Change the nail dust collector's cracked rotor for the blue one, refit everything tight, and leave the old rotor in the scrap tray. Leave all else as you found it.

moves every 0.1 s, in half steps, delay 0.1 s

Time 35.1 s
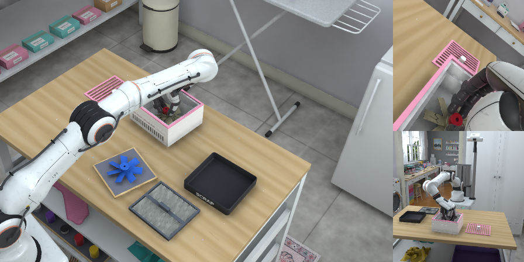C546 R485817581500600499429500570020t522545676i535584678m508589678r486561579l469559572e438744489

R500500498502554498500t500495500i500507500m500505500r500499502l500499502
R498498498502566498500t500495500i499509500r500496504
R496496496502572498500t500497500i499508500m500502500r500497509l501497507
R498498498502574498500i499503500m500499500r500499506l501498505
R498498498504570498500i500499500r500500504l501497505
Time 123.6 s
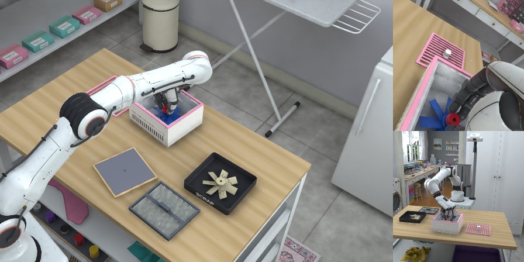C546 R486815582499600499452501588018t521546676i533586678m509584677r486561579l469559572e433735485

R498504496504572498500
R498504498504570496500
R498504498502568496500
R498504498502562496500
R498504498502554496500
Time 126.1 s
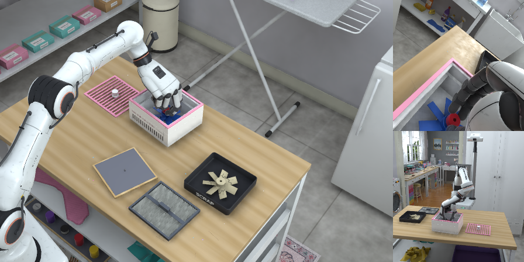C546 R485816581501600501576500435018t520546676i533585678m509584678r486561579l469559572e414742505

R502506498498538502500t503508498i500496499m500497499
Rt501502500i500499500m500499500
R502506500500496500500t500499500i500501500m500501500
R502504500500472500500t500498500i499501500m500501500
R500504498500458500500t500498500i500502500m500502500
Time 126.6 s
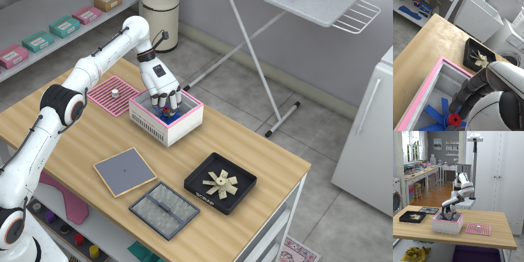C546 R485816582500600500568500427021t520544676i533586678m509586678r486561579l469559572e416751509

R498498498500454500500t500498500i500503500m500502500
R498498498500444500500t500497500i500503500m500503500
R498498498502434500500
R498496496502426500500t501499500i500501500
R500496496502422498500i500501500m500503500r500499502l500499502
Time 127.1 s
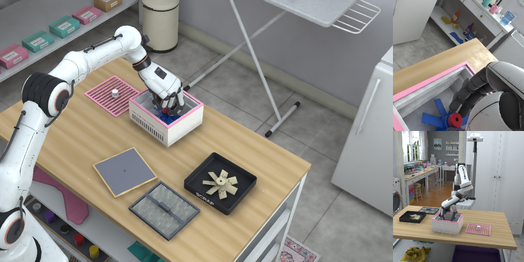C546 R485816582499600498598500480028t520541676i533590678m509590678r486561579l469559572e410727494

R500496496502422500500i500502500r500497509l501497507
R498496496504422500500r500498506l501498506
R500496496504428500500r500498509l501498508
R500496496504436500500i501501500r500499507
R500498496502442500500r500499506l501499505
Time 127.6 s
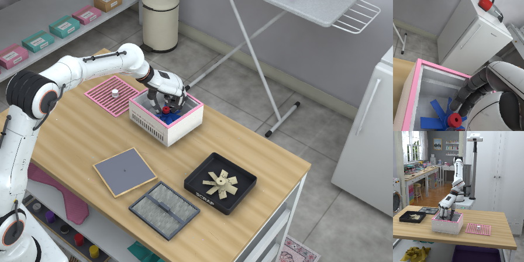C546 R485816581500600498588501548030t521541676i533592678m509592678r486558591l470556581e408716479

R502498496502450500500
R502498496504456502500l500500502
R502498496504460502500r500500501l500500501
R502498496502462500500
R502498496502462500500
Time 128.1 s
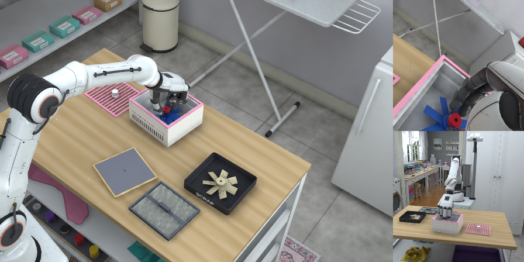C546 R485816581501600499563501578030t521541676i534592678m509592678r486557594l470555584e411714475

R500498498502460502500
R502500498502460502500
R502500498502460502500
R500500496500456502500
R500498498500450502500
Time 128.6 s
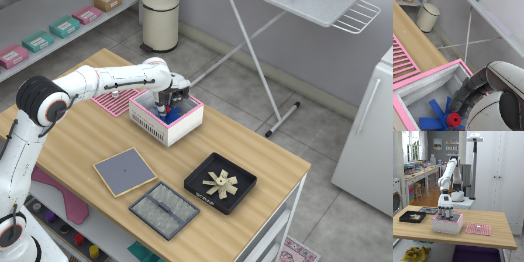C546 R485816581502600499525501597030t521541676i534592678m509592678r486557594l470555584e417717475

R500500498502444504500
R502502498502436504500
R502500498500426502500
R500500498500422502500
R500502498500424504500t501501500i500499500m500498499
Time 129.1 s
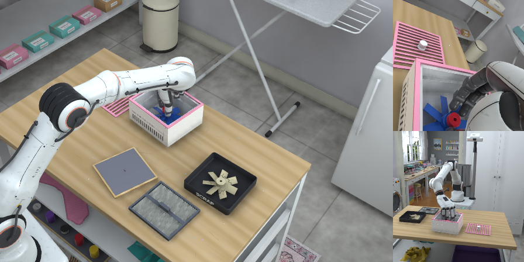C546 R486815581502600500462501592030t521541676i534592678m509592678r486557594l470555584e430729482

R500502496498438504500t501504500i500496500m500494499
R500502496498452504500m500495500
R500500496498458504500t500504500i500496500m500496500
R500502498498462502500t500504500i500496500m500496500
R498502498498474502500i500496500m500499500
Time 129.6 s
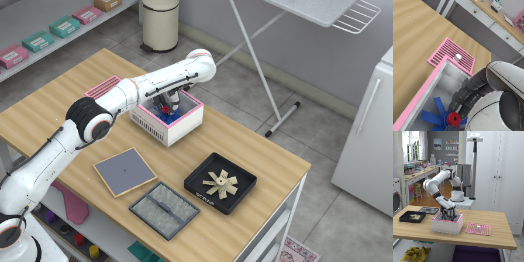C546 R486815582501600501423500564021t522545677i534588678m509586678r486557594l470555584e440750491

Rt500501500i499499500
Rt500505498i499498499m500499499r500500498l500501499
Rt501510497i499496498m500496498r500500496l501501496
Rt501512497i499494498m500495498r500500496
Rm500495498r500500496l501501496
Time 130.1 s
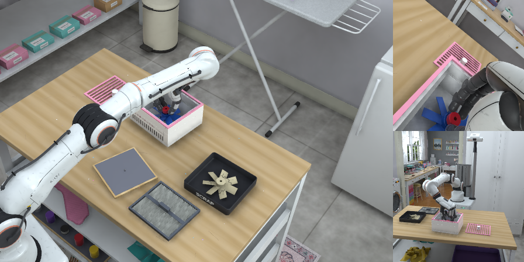C546 R486815582500600501421500561019t521547676i534587678m509586677r486557590l470556581e441754493

R498500496500506500500r500500496l501501497
R498500496500522500500r500500496l501501497
R498500496500536500500r500501496l500501497
R498500496502542500500t502511497r499501496l500501497
R498500498502554498500
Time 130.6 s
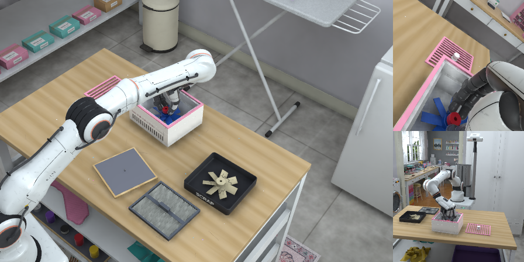C546 R486816581500600499434500575018t520547676i534587678m509586677r486558585l470558577e438745490

R498500498502566498500t503511497r499501496l500501497
R498500498502572498500
R498498498502574498500
R496498498504568496500r500502498l500501499
R496498500504564496500
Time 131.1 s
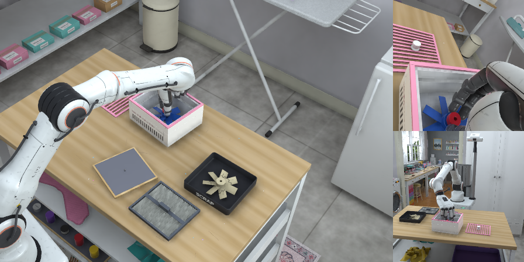C546 R486816581499600499498501600018t521547676i534587678m509585677r486559581l469559573e423722478

R498498500502558496500
R498498500502550496500
R498498500500544496500
R498498500500544498500
R498498500500542498500
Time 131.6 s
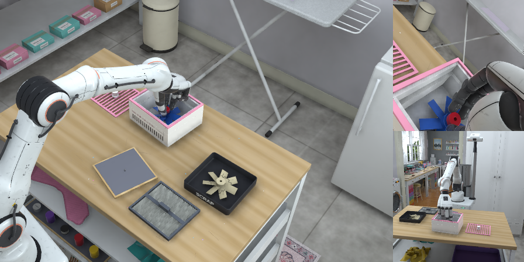C546 R486816581499600499541501591018t521546676i534586678m509585677r486560580l469560573e416716475

R498498502500540496500
R498498502500538496500
R498498502500538496500
R498498502500542498500
R498498502500544498500
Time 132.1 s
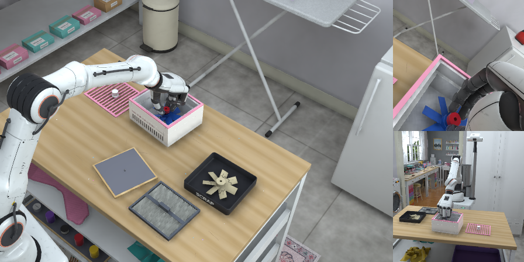C546 R485816581499600500572501569018t520546676i534586678m509585677r486560580l469560573e411714475

R500498502500546498500
R500498502500556496500
R500498502500564496500t504512497r500501499
R500498504500570498500
R500498504498572498500
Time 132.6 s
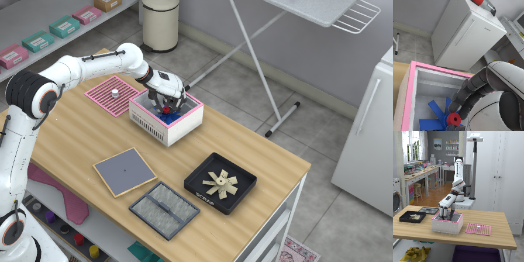C546 R485816581499600501597501523018t521546676i534586678m509585677r486561579l469560573e408717481

R500498502498572498500
R502500502498574498500
R502500502498572498500
R502500502498570500500
R502500500500560500500
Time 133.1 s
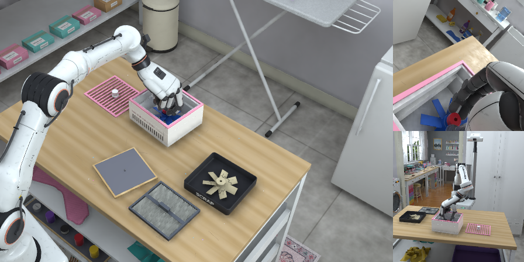C546 R485816581500600500589500455018t520546676i534586678m509585677r486561579l469560573e410731497

R502500500500548500500
R502500498498542500500
R502500498498534500500t503507498i500497499m500497499
R502500498500514500500t500501500i500499500m500499500
R502500498500492500500t500499500i500501500m500501500
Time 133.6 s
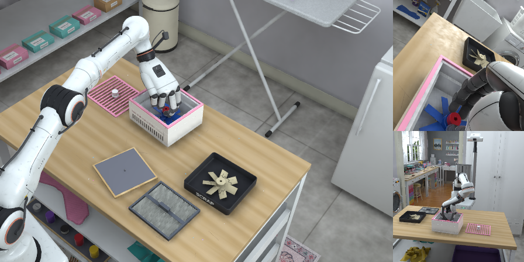C546 R485816582500600500564500423018t520547676i534587678m509586678r486561579l469560573e416752510

R502498498500472500500t500498500i500501500m500501500
R502500498500458500500t501498500i500502500m500502500
R500498498500452500500t501497500i500503500m500502500
R498498498502442500500t501497500m500503500
R498498496502432500500t500498500
